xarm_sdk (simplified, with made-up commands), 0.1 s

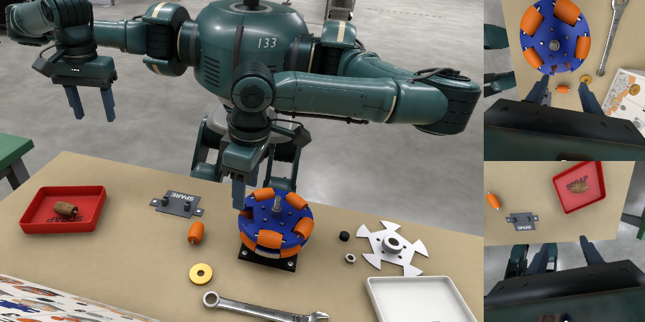R 326 -263 1021, 0 0 -100, 17 -99 0, 58. L 407 91 964, 0 0 -100, 99 -12 0, 58. Base. Camera 837 174 1369, -78 -17 -61, -25 97 5
right.set_servo_cartesian([326.5, -262.5, 1020.9, -180.0, -0.1, 9.6])
right.set_gripper_position(446)
left.set_servo_cartesian([406.8, 91.3, 963.5, -179.8, -0.3, 82.9])
left.set_gripper_position(447)
base.move(0.0, 0.0, 0.0)

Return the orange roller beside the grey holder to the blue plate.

right.set_servo_cartesian([326.5, -262.5, 1020.8, -179.9, -0.1, 9.6])
left.set_servo_cartesian([409.3, 43.9, 946.2, -179.8, -0.1, 86.9])
base.move(-0.1, 0.0, 0.0)
